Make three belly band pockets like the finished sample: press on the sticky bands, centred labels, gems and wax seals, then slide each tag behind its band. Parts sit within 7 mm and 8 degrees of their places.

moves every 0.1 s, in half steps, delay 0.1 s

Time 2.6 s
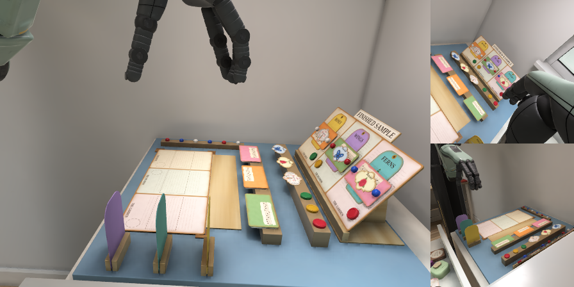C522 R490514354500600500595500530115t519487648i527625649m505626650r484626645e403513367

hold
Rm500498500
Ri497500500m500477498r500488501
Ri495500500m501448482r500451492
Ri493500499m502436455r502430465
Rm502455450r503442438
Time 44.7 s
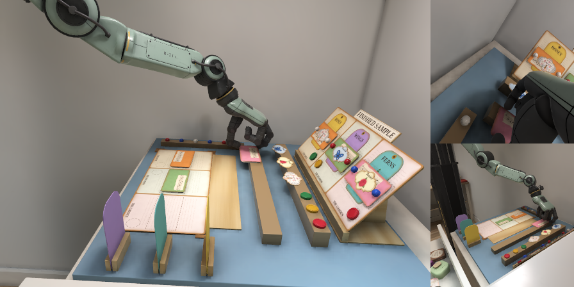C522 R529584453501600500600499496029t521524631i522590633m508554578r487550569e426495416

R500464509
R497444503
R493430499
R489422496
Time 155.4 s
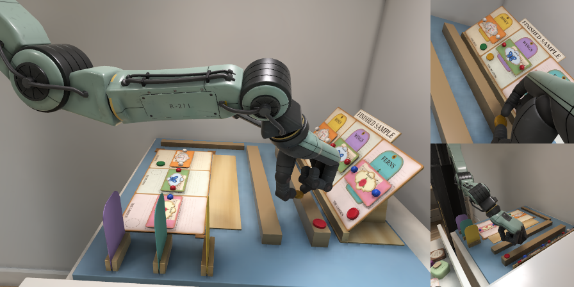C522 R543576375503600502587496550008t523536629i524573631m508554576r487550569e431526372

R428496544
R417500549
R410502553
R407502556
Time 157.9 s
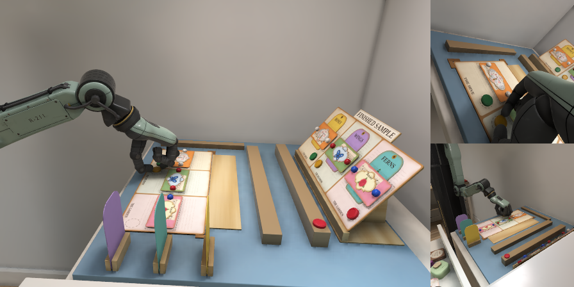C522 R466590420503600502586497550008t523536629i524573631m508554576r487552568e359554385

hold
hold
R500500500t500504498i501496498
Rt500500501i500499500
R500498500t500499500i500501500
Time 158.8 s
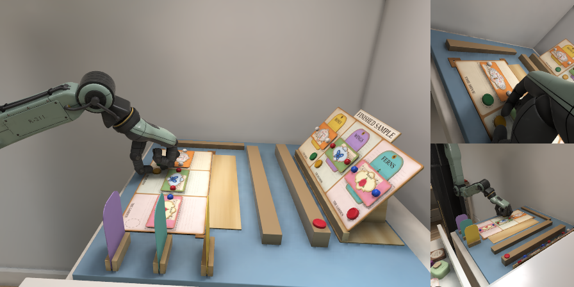C522 R466589420503600502586497550011t523534629i524576631m508553577r487551568e359554385

R505468497t500499500m500498509r500499506
R520444486m500500507r500499506
R538428473m500500505r500498505
R558440458r500498505
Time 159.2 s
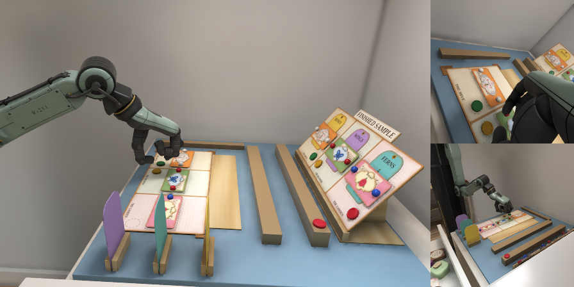C522 R471578417503600502586496550013t523533629i523579631m508552587r487549577e366554386

R572462447m500500502
R582482440
R586494438
R588500437
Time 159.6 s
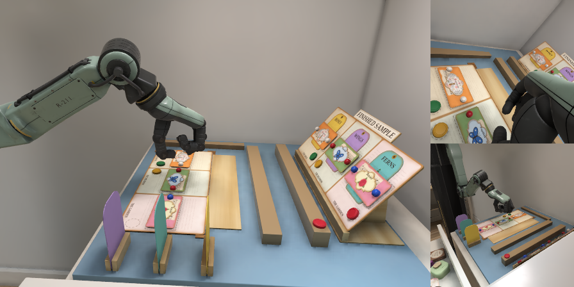C522 R486573406502600502586497550013t523533629i523579631m508552589r487548580e380552386

R587500435
R587500435
R586500438
R586500438
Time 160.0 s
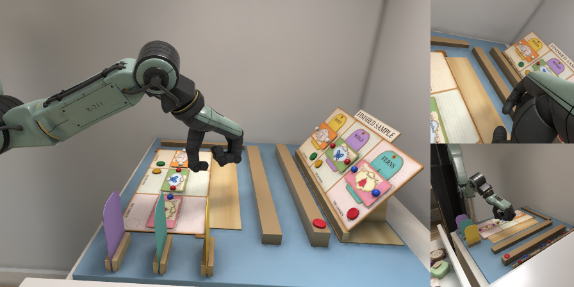C522 R505573392502600502586497550013t523533629i523579631m508552589r487548580e398547381

R588500437
R588500437
R586498438
R581498441
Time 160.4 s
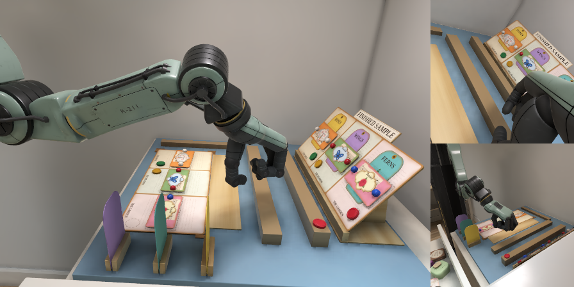C522 R525573378502600502586497550013t523533629i523579631m508552589r487548580e416538375

R576500445
R569502450
R559502457
R555504461
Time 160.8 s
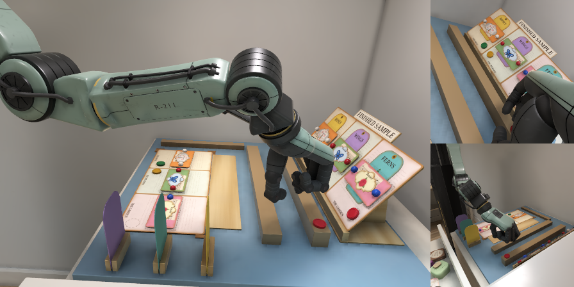C522 R541573366502600502586497550013t523533629i523579631m508552589r487548580e432525367

R549506468
R539508475
R532510479
R525508482
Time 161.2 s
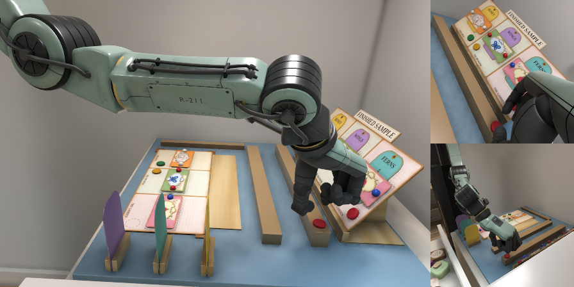C522 R551575358502600502586497550013t523533629i523579631m508552589r487548580e445508361

R514504491
hold
R501502502
hold
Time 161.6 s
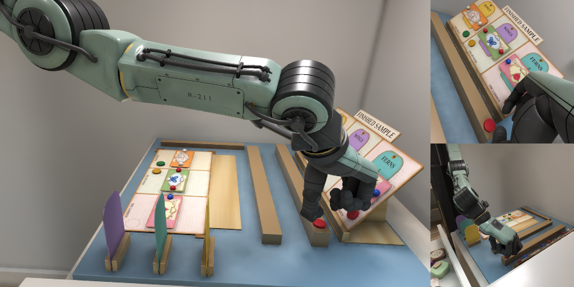C522 R553575357503600502586497550013t523533629i523579631m508552589r487548580e447504360

hold
R496522506
R492540510
R493538510
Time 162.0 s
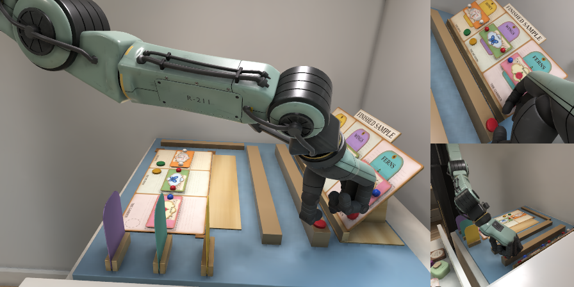C522 R553578358503600502586497550013t523533629i523579631m508552589r487548580e447504361

R499522503
R500508500
hold
hold
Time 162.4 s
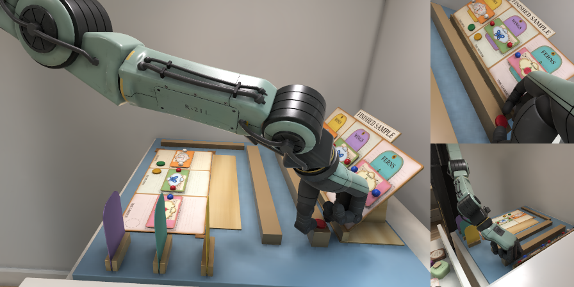C522 R552583359503600502587497550013t523533629i523579631m508552589r487548580e448503361

Rt500503500i501496499
Rt500505500i501494500
hold
Ri500495500
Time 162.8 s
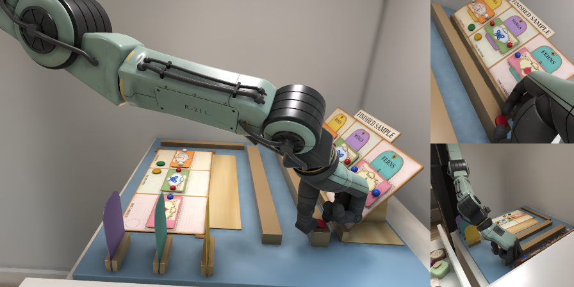C522 R552583359503600502587497550007t523537629i524574631m508552589r487548580e447503361

Rt500498499i500499499
Rt500501498i501496497m500500499r500500498
Rt500504498i501494497m500500496r500500496
Rt500505498i501493497
Rt500506498i501492497m500500496r500500496
Rt500507498m500500496r500500497
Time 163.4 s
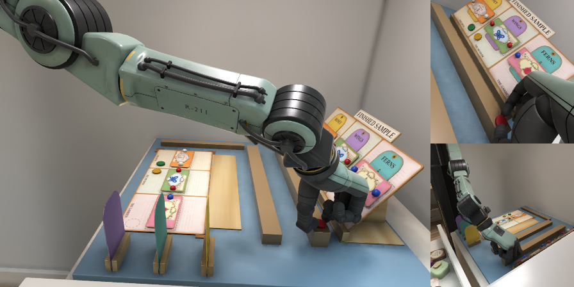C522 R552583359503600502587497550007t523537628i524573631m508552585r487548576e447503361

R499498498m500500496r500500497
R497494497m500500496r500501497
R490488498t501507497m500500496r500501497
R481480502
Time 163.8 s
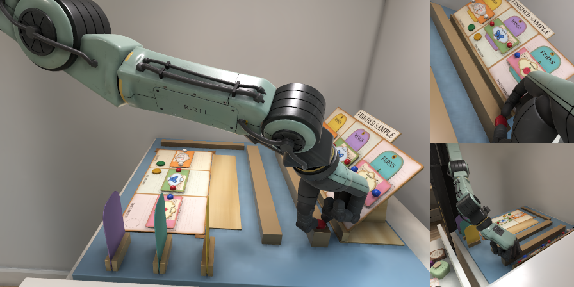C522 R552582358503600502587497550007t522536629i524573631m508552580r487549572e445507361

R475474503m500501497r500501497
R464476503
R456482505
R450488506m500501499r499502499
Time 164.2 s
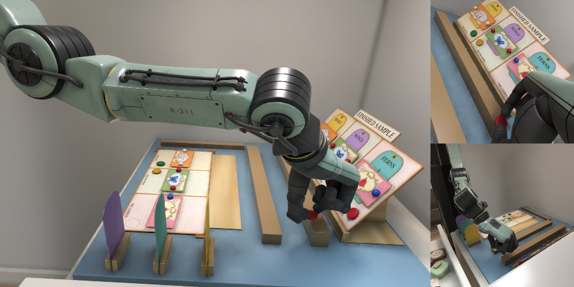C522 R545577359503600502587496550008t523536629i524573631m508553577r487550568e436519363

R446488507
R432494510
R420498508
R409500509
